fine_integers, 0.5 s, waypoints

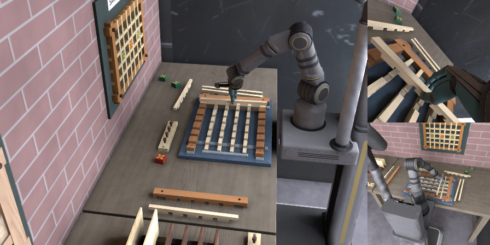R 395 -103 67, -1 0 -100, 1 -100 0, 12, tips 12 28 105, 18 52 105, 3 52 105. Base. Camera 275 1659 1072, 17 -83 -54, -98 -18 -2
39544,-10300,6734,31387,160,-115,1216,1230,2752,10468,1760,5229,10534,314,5227,10513,0,0,0

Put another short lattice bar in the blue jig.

39596,-8699,5685,31423,177,-148,833,1238,3018,10401,1749,5124,10443,323,5123,10473,5,0,0
